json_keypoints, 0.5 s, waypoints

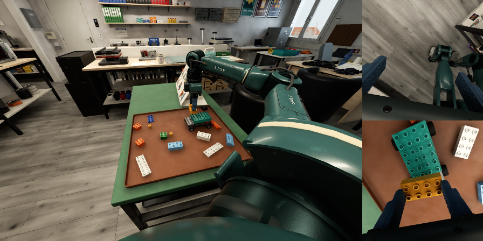R 434 -471 991, 0 -1 -100, -79 62 0, 57. L 271 332 1023, 1 0 -100, 1 -100 0, 110. Base. Head -44 37. Camera 92 -60 1297, 57 -55 -60, -69 -72 0
{"right": {"points": [434.9, -470.5, 1111.2, 464.5, -494.8, 991.2, 404.2, -447.6, 991.2]}, "left": {"points": [270.2, 332.0, 1143.2, 271.8, 266.5, 1023.5, 270.8, 396.5, 1023.0]}, "base": [0.0, 0.0, 0.000], "head": [-0.766, 0.649]}

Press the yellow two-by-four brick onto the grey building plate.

{"right": {"points": [435.8, -449.2, 1087.2, 464.2, -466.6, 967.2, 406.5, -433.3, 967.2]}, "left": {"points": [271.1, 331.5, 1143.4, 271.1, 266.5, 1023.3, 271.1, 396.5, 1023.4]}}
